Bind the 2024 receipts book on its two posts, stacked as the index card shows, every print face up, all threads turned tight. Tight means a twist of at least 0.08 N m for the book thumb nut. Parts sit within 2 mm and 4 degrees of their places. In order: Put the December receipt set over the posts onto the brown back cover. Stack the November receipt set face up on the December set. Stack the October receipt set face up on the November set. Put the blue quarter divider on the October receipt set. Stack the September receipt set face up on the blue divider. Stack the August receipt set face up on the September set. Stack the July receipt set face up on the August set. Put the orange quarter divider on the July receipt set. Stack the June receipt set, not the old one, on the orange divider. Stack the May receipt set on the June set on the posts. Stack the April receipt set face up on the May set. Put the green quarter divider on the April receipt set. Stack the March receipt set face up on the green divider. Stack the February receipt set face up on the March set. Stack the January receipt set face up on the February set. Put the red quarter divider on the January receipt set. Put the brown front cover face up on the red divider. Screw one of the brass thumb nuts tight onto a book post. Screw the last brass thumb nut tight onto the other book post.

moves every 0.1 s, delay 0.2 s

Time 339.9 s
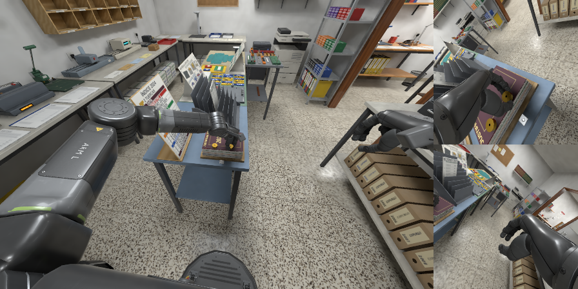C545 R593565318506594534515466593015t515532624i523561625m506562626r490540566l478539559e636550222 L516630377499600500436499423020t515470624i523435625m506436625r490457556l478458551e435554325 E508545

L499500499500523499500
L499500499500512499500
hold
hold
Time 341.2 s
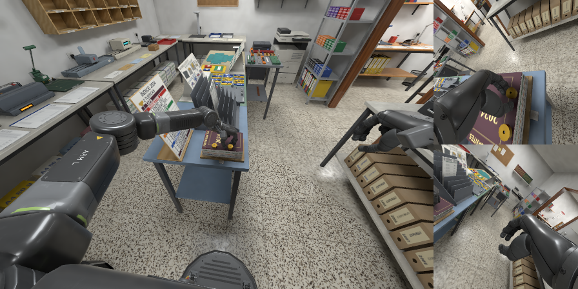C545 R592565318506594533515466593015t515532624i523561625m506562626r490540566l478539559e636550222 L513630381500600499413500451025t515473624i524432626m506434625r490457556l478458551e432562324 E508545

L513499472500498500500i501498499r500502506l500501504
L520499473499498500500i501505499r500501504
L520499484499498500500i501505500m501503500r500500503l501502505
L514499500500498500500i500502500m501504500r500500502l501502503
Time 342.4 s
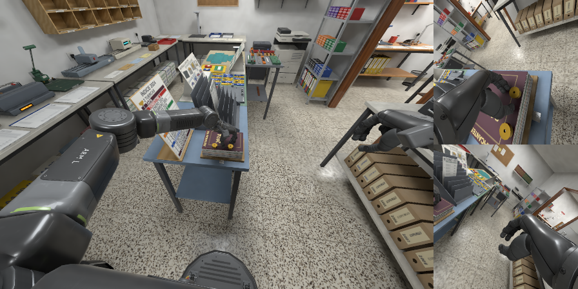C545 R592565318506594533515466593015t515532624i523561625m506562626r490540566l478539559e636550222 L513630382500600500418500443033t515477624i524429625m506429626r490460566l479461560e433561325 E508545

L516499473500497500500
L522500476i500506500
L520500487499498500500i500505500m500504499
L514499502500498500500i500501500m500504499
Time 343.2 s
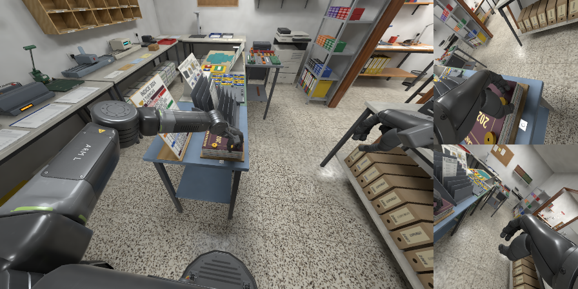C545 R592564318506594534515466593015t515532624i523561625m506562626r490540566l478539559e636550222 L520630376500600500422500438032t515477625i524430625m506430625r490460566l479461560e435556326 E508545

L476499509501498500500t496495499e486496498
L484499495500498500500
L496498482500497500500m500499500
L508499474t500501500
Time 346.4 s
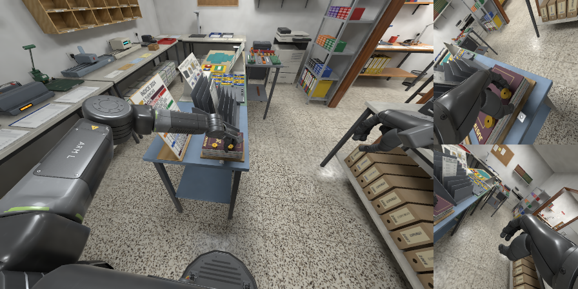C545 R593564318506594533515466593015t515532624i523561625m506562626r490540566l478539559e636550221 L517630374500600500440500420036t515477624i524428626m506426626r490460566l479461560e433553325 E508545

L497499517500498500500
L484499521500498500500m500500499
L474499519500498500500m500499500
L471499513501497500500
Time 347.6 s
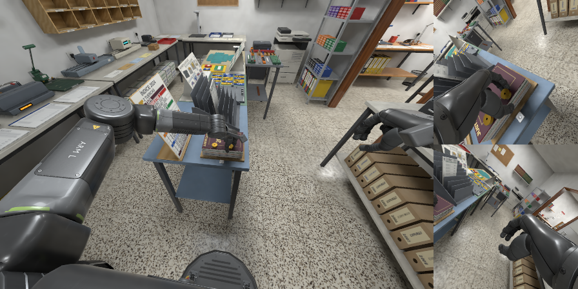C545 R593564318506594533515466593015t515532624i523561625m506562626r490540566l478539559e636550222 L517629374500600500448500414035t515477625i524428626m506425626r490460566l479461560e434552325 E508545

L496499517501497500500
L483499519e497499500
L472499516500498500500
L469499510500498500500
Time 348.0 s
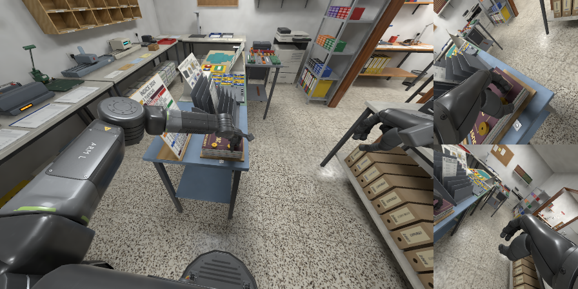C545 R592564318506594534515466593015t515532624i523561625m506562626r490540566l478539559e636550222 L520630378500600500451500413032t515477625i524430626m506430625r490460566l479461560e440554326 E508545

L475499501500497500500
L486499491
L494498491500499500500
L498499495
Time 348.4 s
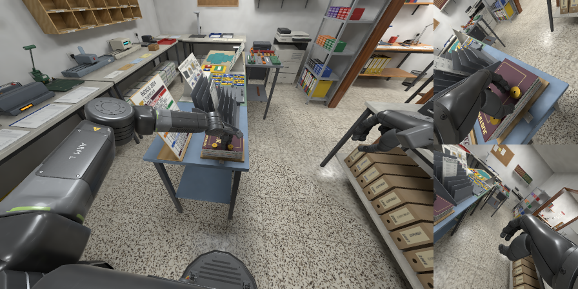C545 R592565318506594533515466593015t515532624i523561625m506562626r490540566l478539559e636550222 L511630380500600499454499411033t515477625i524430626m506430625r490460566l479461560e434554325 E508545

hold
L499499499
hold
hold
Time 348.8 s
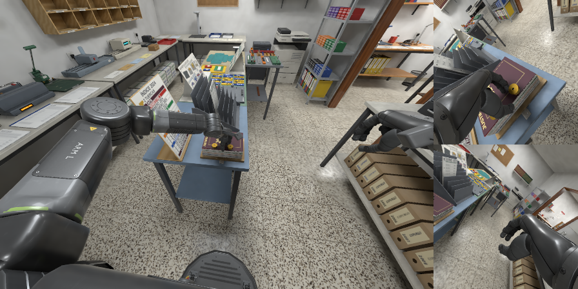C545 R593565318506594534515466593015t515532624i523561625m506562626r490540566l478539559e636550222 L510630379500600500455499411033t515477625i524430626m506430625r490460566l479461560e431554325 E508545

L508499491500499500500
L518499483500498500500
L527499483500498500500e523498503
L531499488500498500500
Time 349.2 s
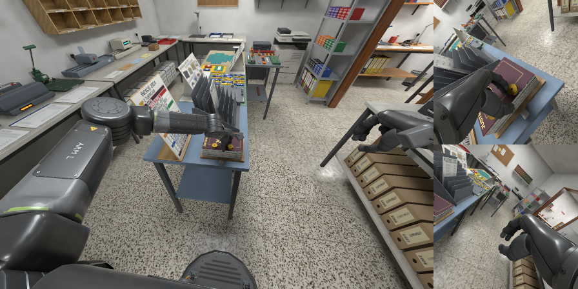C545 R593565318506594533515466593015t515532624i523561625m506562626r490540566l478539559e636550222 L511630377500600500456499410034t515477625i523427626m506430625r490460566l479461560e432554325 E508545

L524499498500498500500i500505499m500502500
L511499508500498500500i500501500m500503500
L493499516500498499500
L480499518500498499500i500499500
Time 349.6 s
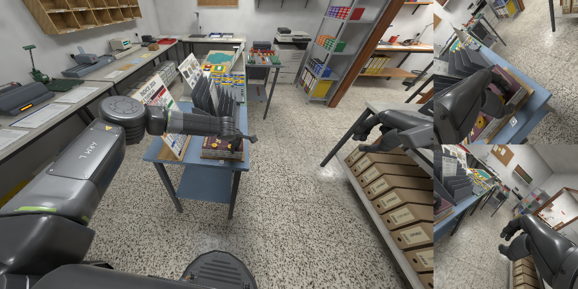C545 R593565318506594534515466593015t515532624i523561625m506562626r490540566l478539559e636550222 L521630375499600499458499409033t515477625i524430625m506429625r490460566l479461560e441554326 E508545

L470500514501497500500
L468499507501497500500
L476499498500498500500
L489499488500498500500e490495499
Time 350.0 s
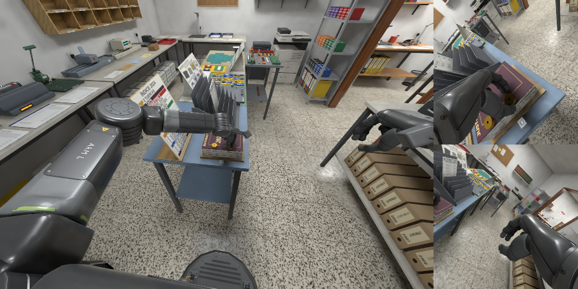C545 R592564318506594534515466593015t515532624i523561625m506562626r490540566l478539559e636550222 L514630381500600500462500408036t516480625i524429625m506429626r490460566l479461560e438555326 E508545

L506499482500498500500e502494500
L518499481500498500500
L527499486500498500500
L531500491500498500500
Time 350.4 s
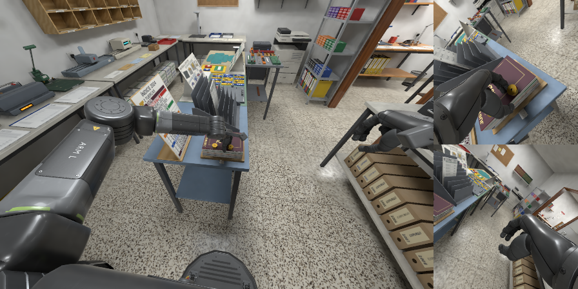C545 R593565318506594533515466593015t515532624i523561625m506562626r490540566l478539559e637551222 L512631377500600500465500406034t515477625i523427626m506429626r490460566l479461560e434554325 E508545

L523499500500498500500i500505499
L510499509500498500500i500501500m500503499
L492499516500498500500
L479499516500498500500
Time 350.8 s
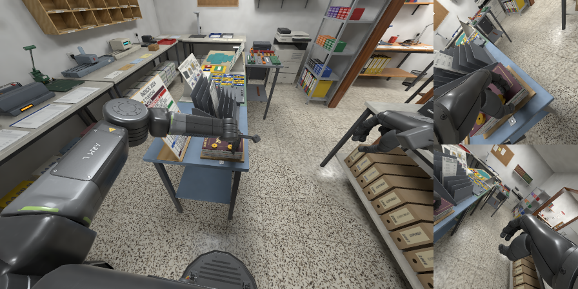C545 R593565318506594533515466593015t515532624i523561625m506562626r490540566l478539559e636551221 L521631374500600500467500406033t515477625i524429625m506429626r490460566l479461560e442555326 E508545

L470499511500497499500e480495499
L468498505
L476498496500498500500t497496499
L490499487500498500500
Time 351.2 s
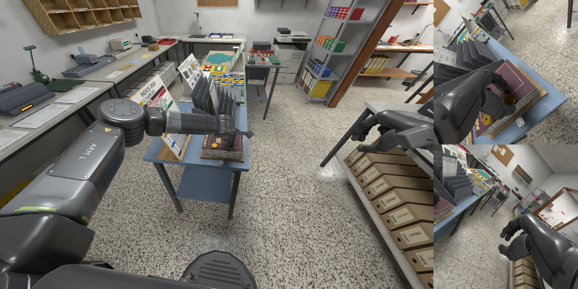C545 R592565318506594533515466593015t515532624i523561625m506562626r490540566l478539559e636550222 L514631380500600500471500404035t516480625i524429625m506429625r490460566l479461560e439555326 E508545

L507499483500498500500
L520499484500497500500
L529499489t501501500
L531500494500498500500
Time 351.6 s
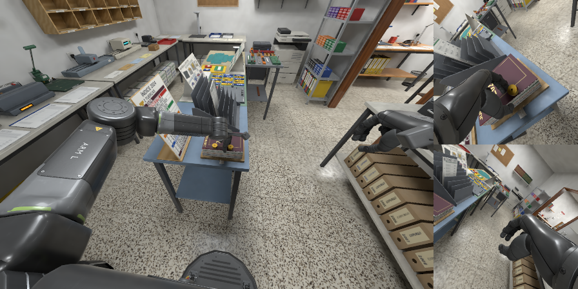C545 R593565318506594534515466593015t515532624i523561625m506562626r490540566l478539559e637550222 L512630376500600500474500404033t514477624i523427626m506429625r490460566l479461560e435554325 E508545

L522500502500498500500i500504499e527502501
L508499510500498500500i500501500
L490498515500498500500
L477499514500498500500
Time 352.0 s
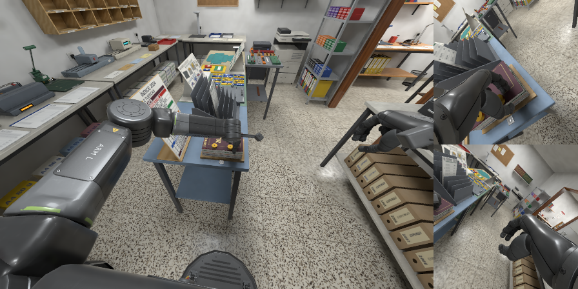C545 R593565318506594533515466593015t515532624i523561625m506562626r490540566l478539559e636550222 L522631376500600500477500403033t515477624i524430625m506429625r490460566l479461560e444555326 E508545

L468499509500497500500
L468499501
L477499494500498500500t496496500
L492499486500498499500t499498500e493495500
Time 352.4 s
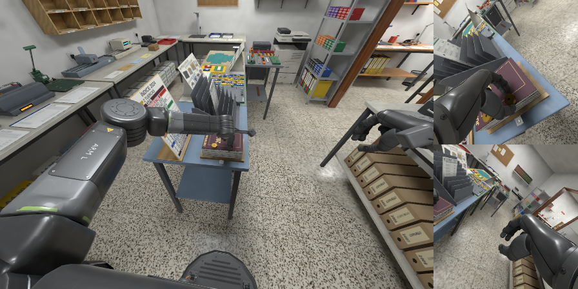C545 R592565318506594534515466593015t515532624i523561625m506562626r490540566l478539559e636550222 L513630380499600499480499402036t517480624i524430626m506429625r490460566l479461560e441555326 E508545

L509499484500497500500
L521498485
L529499492500498500500
L531499497500498500500
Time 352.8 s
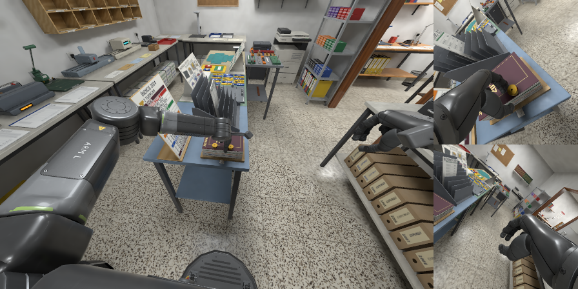C545 R593565318506594533515466593015t515532624i523561625m506562626r490540566l478539559e637550222 L512630376500600500484500401034t515477624i523428626m506429625r490460566l479461560e437554326 E508545

L521500505500498500500i500504499
L508499511500498500500i500501500
L489499514500498499500
L476499511500498499500i500499500e487496501
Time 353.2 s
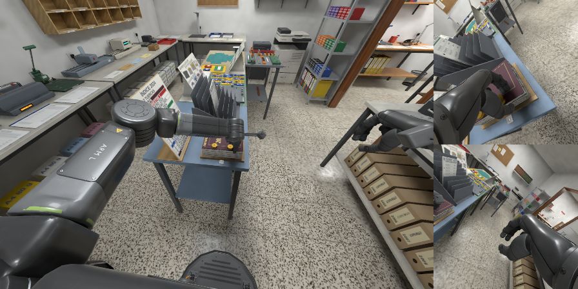C545 R592565318506594533515466593015t515532624i523561625m506562626r490540566l478539559e636550222 L522630376499600500487500401032t515477624i524430625m506429625r490460566l479461560e447556326 E508545

L467499506500498500500
L468498499500497500500
L478499492t497496499
L492499485500498500500t499498500
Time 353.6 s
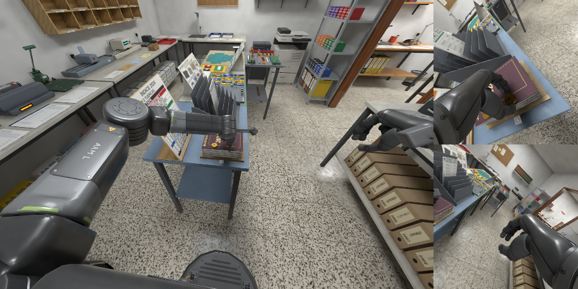C545 R592564318506594534515466593015t515532624i523561625m506562626r490540566l478539559e636550222 L513630380500600499489499401036t516480625i524429625m506429625r490460566l479461560e443555326 E508545

L509499484500498501500
L523499488500498500500
L530499495500498500500
L531500500500498500500t500501500i500504500e534504500
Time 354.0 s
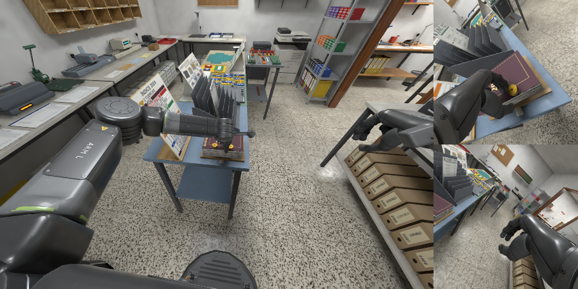C545 R593564318506594534515466593015t515532624i523561625m506562626r490540566l478539559e637550222 L512630375500600500493500400033t515477624i523427626m506429625r490460566l479461560e439554326 E508545

L521499507500498500500i500504500e527502499
L507499512500498500500i500501500
L488498513500498499500
L475499509500498499500
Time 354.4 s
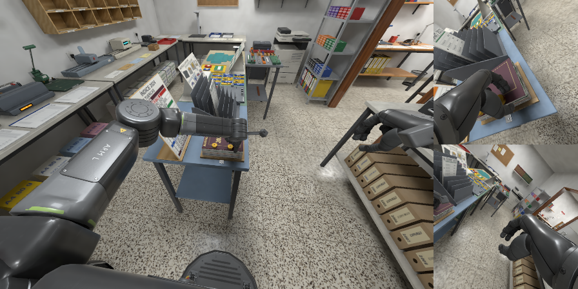C545 R592564318506594534515466593015t515532624i523561625m506562626r490540566l478539559e636551222 L522630377499600500496500400033t515477624i524430626m506429625r490460566l479461560e449556326 E508545

L467499503501497500500
L468499496501497500500t499498500
L477499490t497495499e481494500
L494498485500498500500
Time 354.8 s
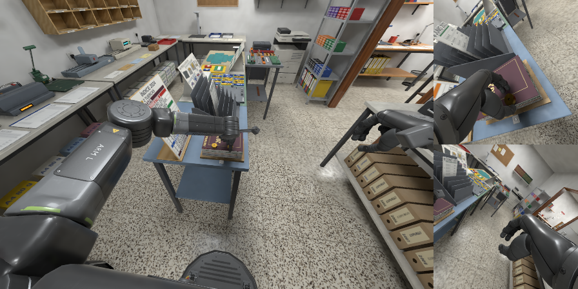C545 R592565318506594533515466593015t515532624i523561625m506562626r490540566l478539559e636550222 L513630380500600500500500400036t516480625i524430625m506429625r490460566l479461560e444556326 E508545

L512498485500498500500t500499500
L524499489499498500500
L530500498499498500500t500501500
L530500504499498500500
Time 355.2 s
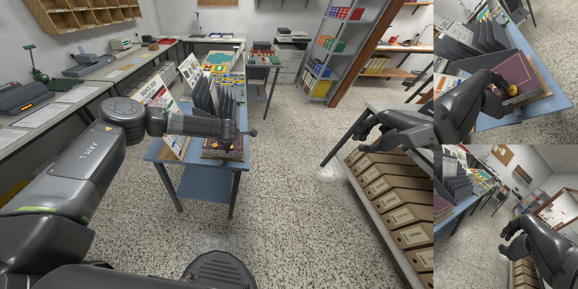C545 R593564318506594534515466593015t515532624i523561625m506562626r490540566l478539559e636550222 L513630375500600500503500400034t515477624i524427626m506429625r490460566l479461560e441554326 E508545

L520499509500498500500i500504499
L505499512501498500500i500501500e514502499
L486499512501498499500e496498501
L474499507500498499500i500499500
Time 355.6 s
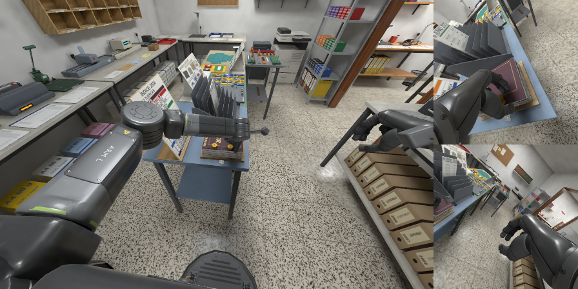C545 R592565318506594533515466593015t515532624i523561625m506562626r490540566l478539559e636550222 L522630377499600500506500400033t515477624i524430625m506429625r490460566l479461560e452557325 E508545

L470499499500497500500
L476498492
L491498492500498500500t498495500
L507499494500498500500t500498500
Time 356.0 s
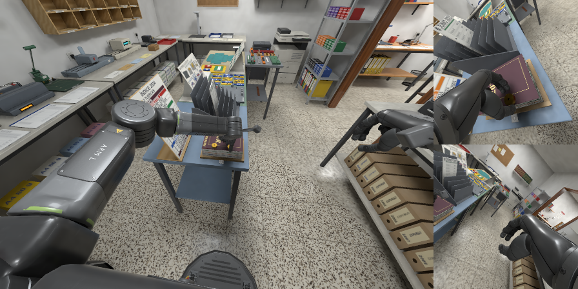C545 R592564318506594534515466593015t515532624i523561625m506562626r490540566l478539559e636550222 L513630379500600500509500400036t516480624i524429625m506429625r490460566l479461560e447556326 E508545

L512499497500497500500
L508499498
L502499500
L499499499500499500500
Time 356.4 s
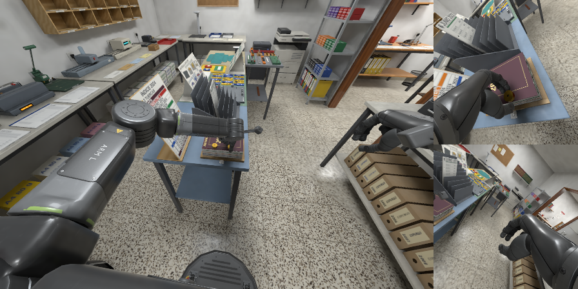C545 R593565318506594533515466593015t515532624i523561625m506562626r490540566l478539559e636550222 L515630377500600500512500401033t515477624i524429625m506429625r490460566l479461560e447556326 E508545

hold
L499499499
hold
Lt500495500i500504500m500505500
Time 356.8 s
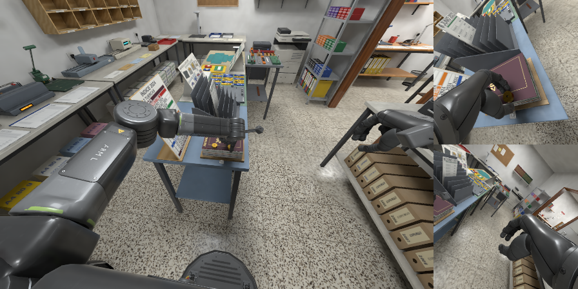C545 R592565318506594533515466593015t515532624i523561625m506562626r490540566l478539559e636550222 L516630377500600500513500401033t515477624i524429625m506429625r490460566l479461560e448556326 E508545

hold
Lt500495500i500504500m500505500
Lt500496500i500504500m500505500
Lt500501500i500504500m500505500
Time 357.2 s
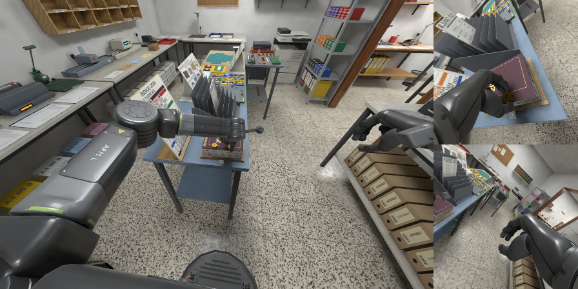C545 R592565318506594534515466593015t515532624i523561625m506562626r490540566l478539559e636550222 L516630377500600500513500401025t515473624i524432625m506434625r490460566l479461560e448556326 E508545

Li500505500m500501500
Lt500493498i500502499m500503498
Lt501481495i499505498m500507497r500500498l500500498
Lt502473491i498509497m500512495r500500497l501500497
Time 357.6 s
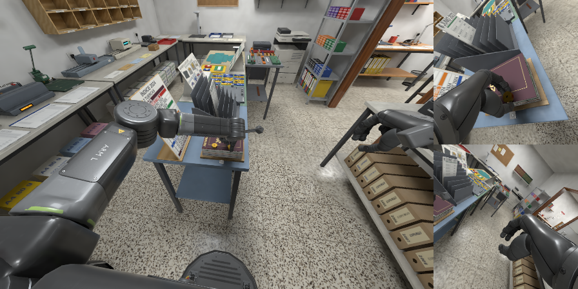C545 R592565318506594533515466593015t515532624i523561625m506562626r490540566l478539559e636550222 L516630377500600500513500401023t515474625i524436626m506436626r490460566l479461560e448556326 E508545

Lt502479494i498508498m500509497
Lm499510496r500500497l501499497
Lt501481494i499509497r500500497
Ll500500498
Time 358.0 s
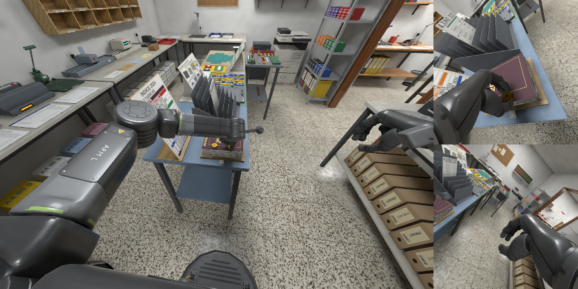C545 R592565318506594534515466593015t515532624i523561625m506562626r490540566l478539559e636550222 L516630377500600500513500401020t516470624i523436625m506436625r490460563l479461557e448556326 E508545

Lm500510496r500500497l500500498
L499499500500506500500
L499499500500516500500r500499497l500499498e487495500
L499498500500524500500
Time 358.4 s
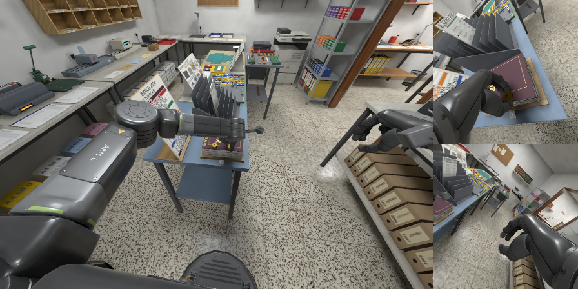C545 R592565318506594534515466593015t515532624i523561625m506562626r490540566l478539559e636550222 L516630377500600500513500401019t516471624i524436625m506437625r491460559l479460554e448556326 E508545

L499498499500527499500t500478492i498509497m500510495r499499498l500499498
L499499499500528499500t499475491i498511497m500511495r499499499
L499499499500528499500t499472489i498512496m500512494l500499499e482496499
L499498500500522500500t498473490i499513496m500512495r500498499
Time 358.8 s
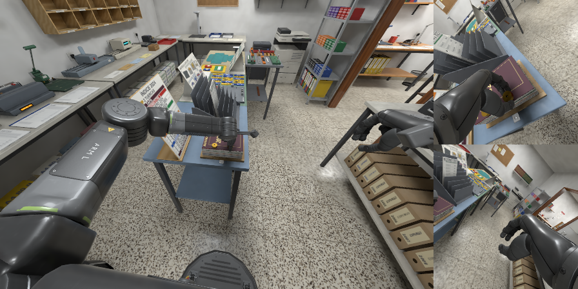C545 R592564318506594533515466593015t515532624i523561625m506562626r490540566l478539559e636550222 L516630377500600500481500402019t518470624i523436625m506437625r490459557l479459552e442555326 E508545

L499498500500512500500t497473490
Lt496473490
hold
Lt495473489
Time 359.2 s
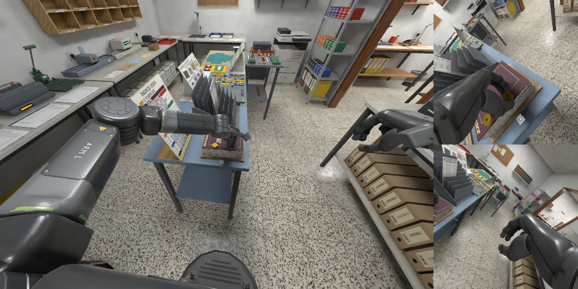C545 R593564318506594534515466593015t515532624i523561625m506562626r490540566l478539559e636550222 L516630377499600500457499410018t519470624i524436625m506438625r490457556l478458551e437554326 E508545

hold
hold
L499499499500507500500
L499499499500513499500t494473489
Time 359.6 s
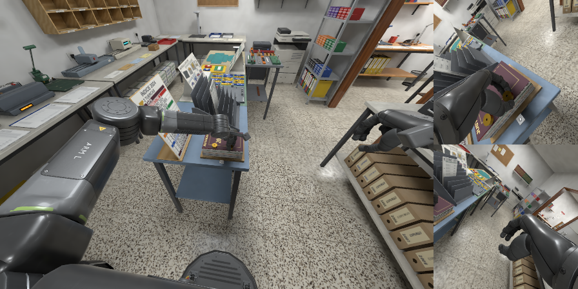C545 R593564318506594533515466593015t515532624i523561625m506562626r490540566l478539559e636550222 L516630377500600499457499410018t519470624i524436625m506438625r490457556l478458551e437554326 E508545

L499498499500511499500
L500498499
Lt499475490
hold
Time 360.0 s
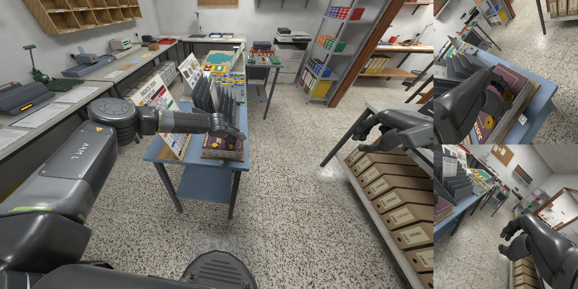C545 R593564318506594533515466593015t515532624i523561625m506562626r490540566l478539559e636550222 L516630377500600500447500415016t512468623i524435625m506439625r490457556l478458551e435554325 E508545

Lt502476490i497514495
hold
Lt503476491
L500499498500497500500t501487496i499507498m500505498
L500499498500489500500t500499500i501500500m500499500
L500498498500483500500t500501500i501499500
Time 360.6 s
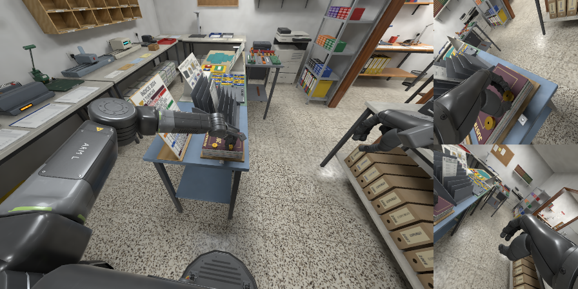C545 R593564318506594533515466593015t515532624i523561625m506562626r490540566l478539559e636550222 L516630377500600500447500416016t512469623i523436625m506439625r490457556l478458551e435554325 E508545

L500498498500482500500t500501500i500498500m500499500
L500492498500486500500t501501500i500498500m500499500
L500481498t501502500i500497500m500498500e503486500
L495472497500497500500t503509500i500492500m500491499r500501504l500502502
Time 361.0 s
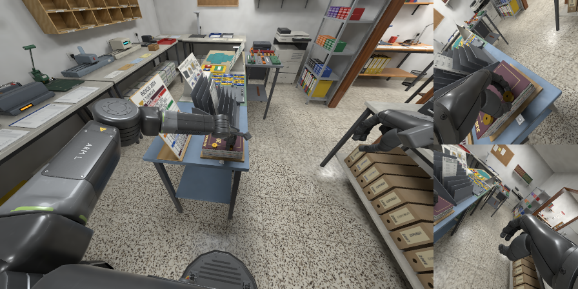C545 R593565318506594533515466593015t515532624i523561625m506562626r490540566l478539559e636550222 L516630377500600499463500407021t510471624i524434625m506436625r490457556l478458551e437555326 E508545

L486470493500498500500t503510500i500492500m500489499l501503503
L474478486500497500500t503507500i500495500m501492500r500502507l501502505
L462486478500497500500
L454493473500497500500r500499503l500501503
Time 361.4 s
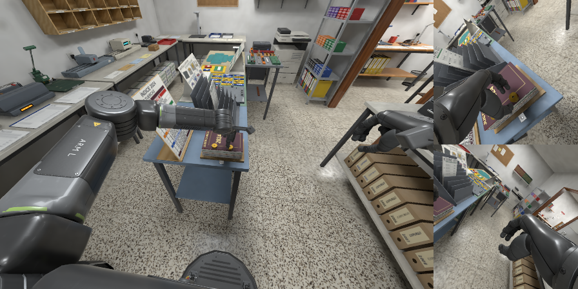C545 R592565318506594533515466593015t515532624i523561625m506562626r490540566l478539559e636550222 L514622376500600500470500405036t513479624i524427625m506428625r490458559l478460553e435549325 E508545

L451496471500496500500r500500502l500500502e454492486
L452497472500496500500r500500502l500500502e457493484
L452497472499496501500r500501502e457494481
L452496472499497501500l500500502e455494477
